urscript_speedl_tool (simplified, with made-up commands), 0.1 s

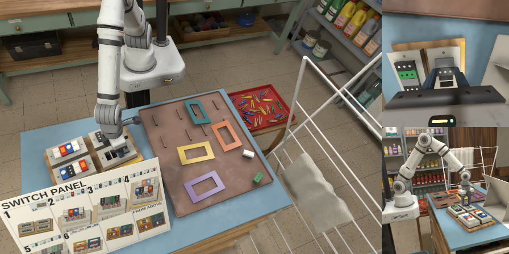R -190 864 492, 2 100 0, 52 -1 -86, 44. Base. Camera 1779, 8 81 58, 99 -10 0

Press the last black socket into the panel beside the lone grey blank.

speedl(in_tool([0.000, 0.000, 0.000, 0.00, 0.00, 0.00]), a=5)
rq_move(128)
set_base([0.000, 0.000, 0.00])
